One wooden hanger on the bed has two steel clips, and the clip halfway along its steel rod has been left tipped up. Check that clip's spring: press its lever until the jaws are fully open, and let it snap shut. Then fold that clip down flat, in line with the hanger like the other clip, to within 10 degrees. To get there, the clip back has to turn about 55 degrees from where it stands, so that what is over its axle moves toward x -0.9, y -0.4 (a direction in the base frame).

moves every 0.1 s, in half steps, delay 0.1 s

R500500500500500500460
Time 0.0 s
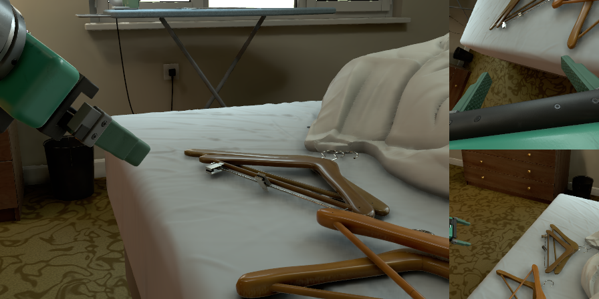C516 R471530363531554578573539444110e379502362

R505502516495494496460
R513506540486484488460
R523510570477474480460
R531512592470466473460
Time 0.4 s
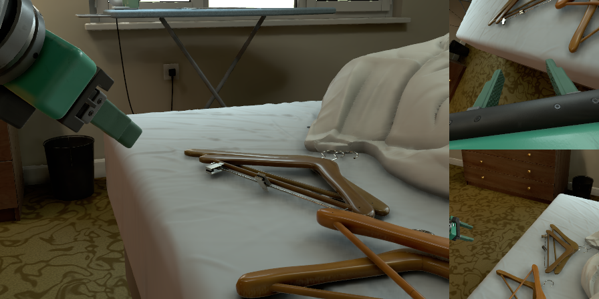C516 R473531369528557577579532447055e379502362

R534514602467462470460
R536512605466460468474
R537512602464462469500
R538512604464462469500
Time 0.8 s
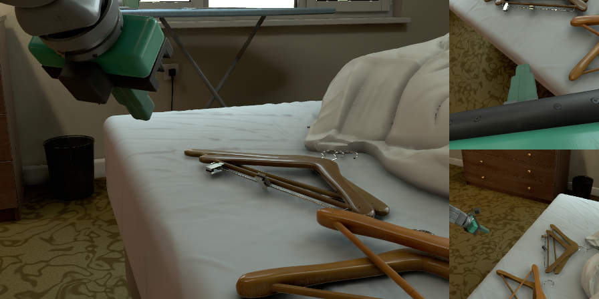C516 R480534389522569569594503467000e381502363

R538512604466460468500
R538514604464460469500
R540512603464460469500
R541512604464460469500
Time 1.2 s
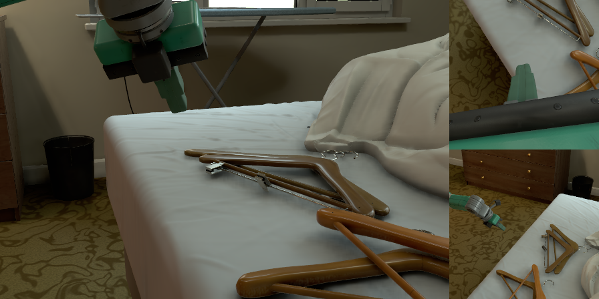C516 R488536410521580556597477497000e389503368

R540512603466460468500
R540512603466462468500
R540510603463462468500
R542510603463462468500
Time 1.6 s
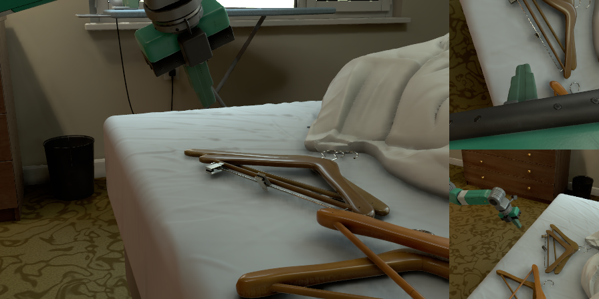C516 R495539429524586544588461527000e398502379

R537508590470466473500
R527506570476474478500
R516504541485484486500
R508502517492492493500
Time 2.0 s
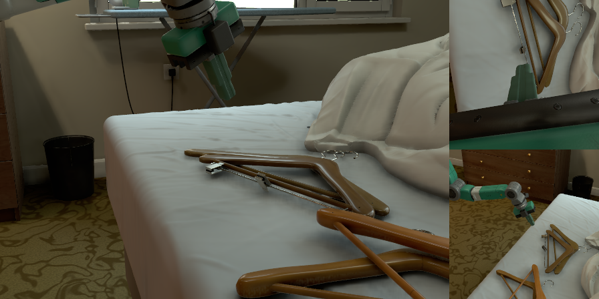C516 R502540449533589531568455558000e406499390

R503500500499498498500
hold
hold
hold
hold
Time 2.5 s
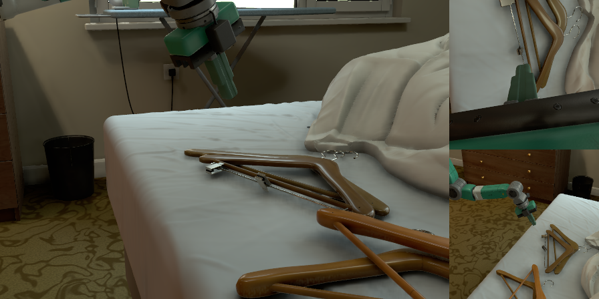C516 R503540450534589530566455559000e407499391

R500506500
R500516500e498516504
R500532500e498534504
R500546500e500546503
R500556500e500546500
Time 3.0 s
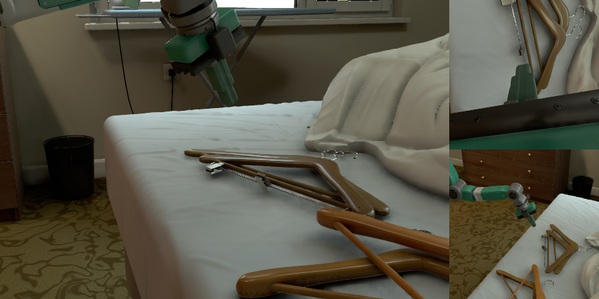C516 R503544450534589530566455559000e407502392

R500554500e499546498
R500550500e499546498
R500546500e500546500
R500546500e500546500
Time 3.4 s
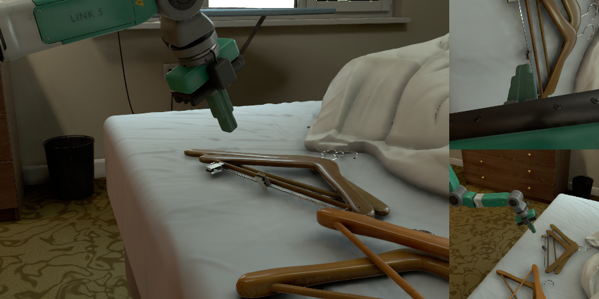C516 R503555450534589530567455559000e407511392

R500544500e500546500
R500544500e500546500
R500538500e500544500
R500526500e501540502
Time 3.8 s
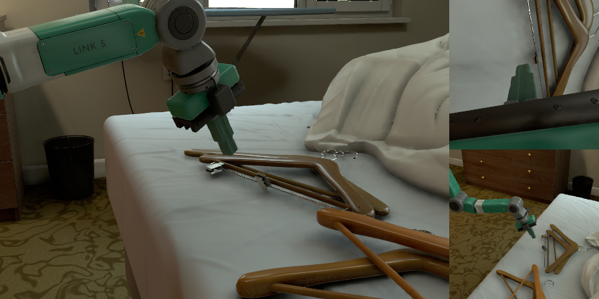C516 R503564450534589530567455559000e407520392

R500512500
hold
hold
hold
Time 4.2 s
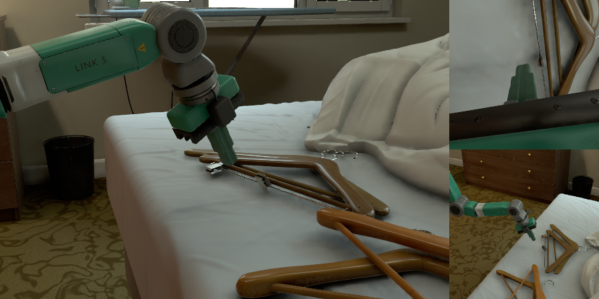C516 R503567450534589530566455559000e407526392

hold
R524502509508502491500
R553502520516504481500
R570506530521504474500
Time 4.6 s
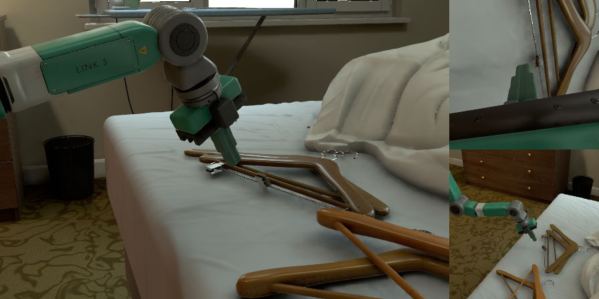C516 R506568451537587533565450557000e407525392

R574512535521502474500
R553526528516500481500
R536538518510500487500
R517540510
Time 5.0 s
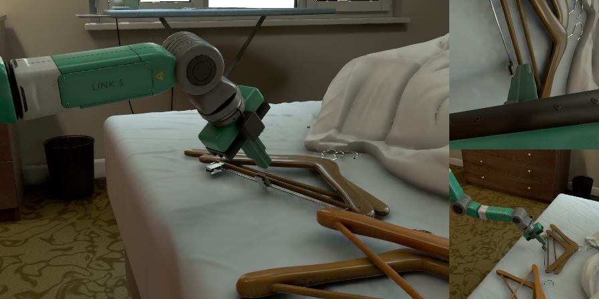C516 R518570457549577542558436550000e411524394

R510534507
R508522507
R508516507
R505514504
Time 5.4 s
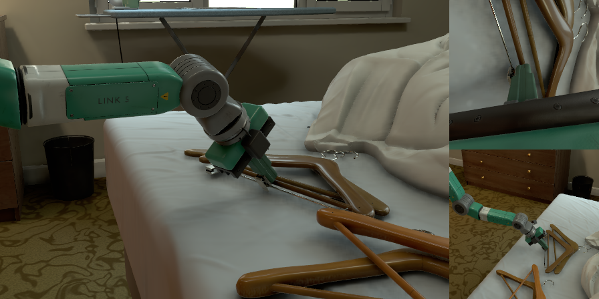C516 R521578459551575543556433549000e413523396

R504514502
hold
hold
hold
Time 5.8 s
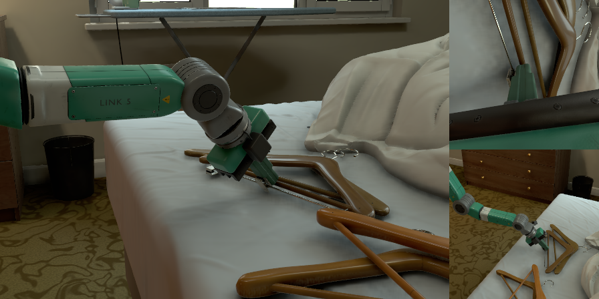C516 R521579459551574543556433549000e414522396

R499512498
R494514495
R492518493
R490522490
R487526490
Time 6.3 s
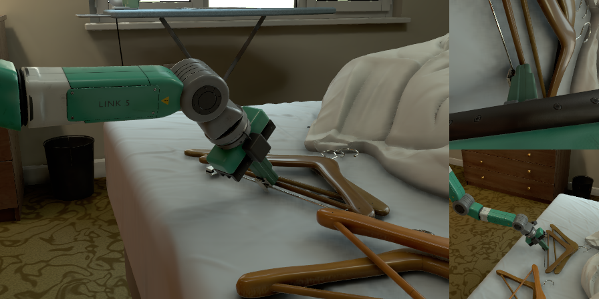C516 R521579459551574544556433548000e413523396

R487530490
R487532490
R487532490
R492530493
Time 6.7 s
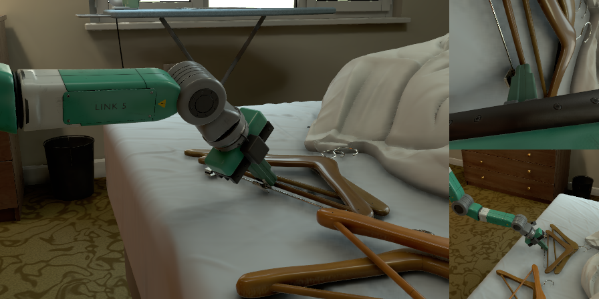C516 R520579458552573544555432548000e412523395

hold
hold
R504492502498500501500
R512464509500500500500
R512460509
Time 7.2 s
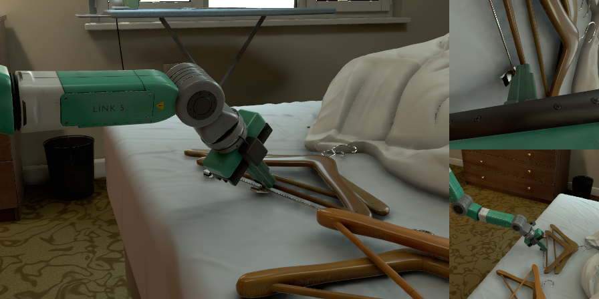C516 R520580458552573544555432548000e412524394

hold
hold
hold
hold
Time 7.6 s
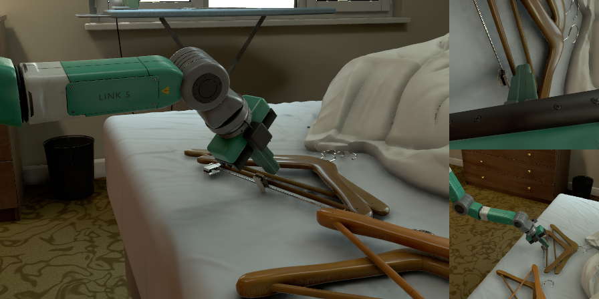C516 R521574459552573544555432548000e413523396

R488498491491500512500
R477496482483500520500
R476498481478500524500
R480504483480500523500
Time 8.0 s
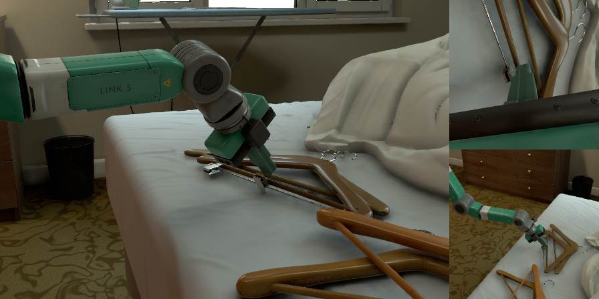C516 R519574457547579540560438551000e414522396

R485508486483500520500
R488510487486500518500
R490514490490500513500
R491514494
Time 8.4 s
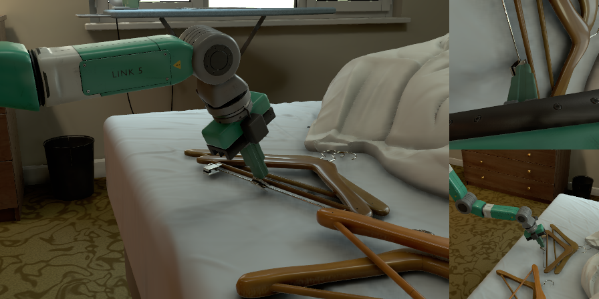C516 R516575455536588531567452558000e417520399

R492512496497500502500
R495508496
R499506498
hold
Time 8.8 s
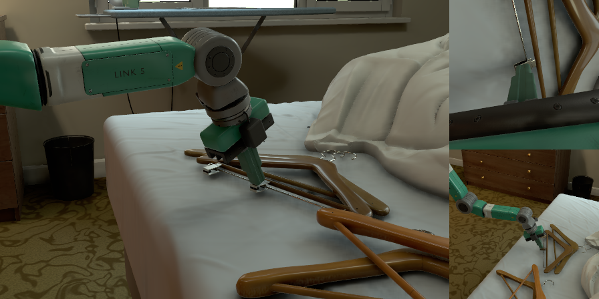C516 R514577453532591527569458559000e417520400

hold
hold
hold
R494480499
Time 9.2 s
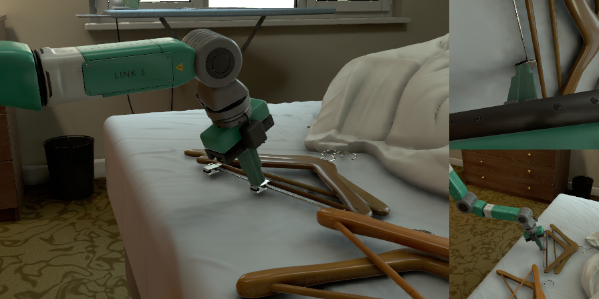C516 R514577453532591527569458559000e417520400

R487458500500500500540
R468434507502500499540
R446422515503500498540
R428424527503500498540
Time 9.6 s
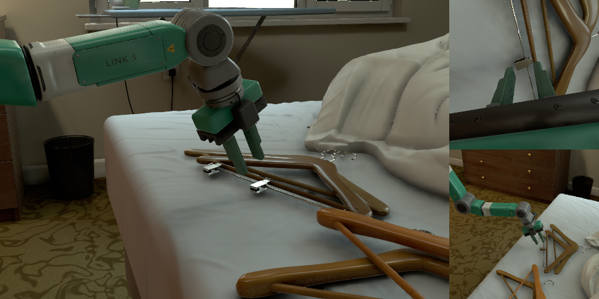C516 R510568454533590528568457559041e415521398

R425436534503500498540
R442456533502500499540
R459472526502500499522
R478488514500500500500
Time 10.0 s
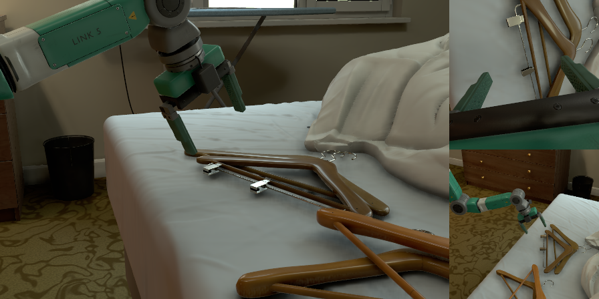C516 R497556460535589529568455558110e407525395

hold
hold
hold
hold
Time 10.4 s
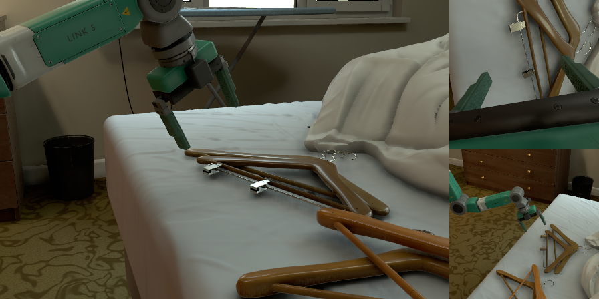C516 R495555461535589529568455558110e406525395

hold
hold
hold
hold
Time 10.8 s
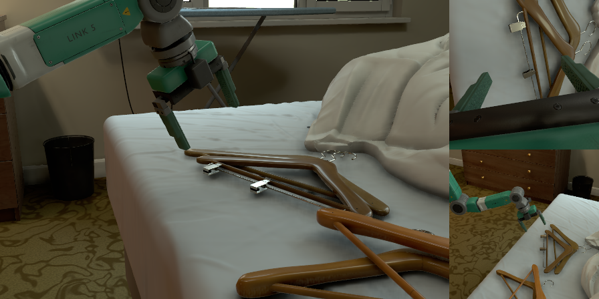C516 R495555461535589529568455558110e406525395

hold
hold
hold
hold
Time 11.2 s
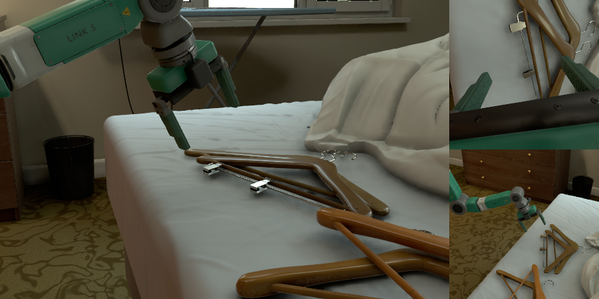C516 R495555461535589529568455558110e406525395

done
